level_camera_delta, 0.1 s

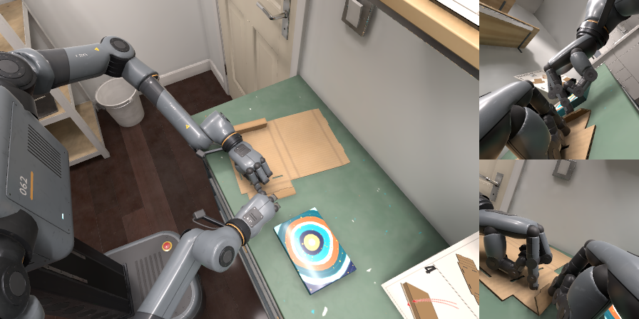R 17 731 334, 22 83 51, 74 -48 47, 0, tips 24 44 81, 23 47 124, 6 44 75, -13 40 67. L 11 744 382, 42 77 -48, -49 64 59, 0, tips 23 -44 81, 24 -47 124, 6 -44 75, -13 -40 67. Base. Camera 756, -5 84 54, 100 6 0

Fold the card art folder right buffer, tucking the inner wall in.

R501508506489500497500t500501501i500500500m500500500r500500500 L502519498502500502500t500500500i500504499m500500500r500500501 B500500500
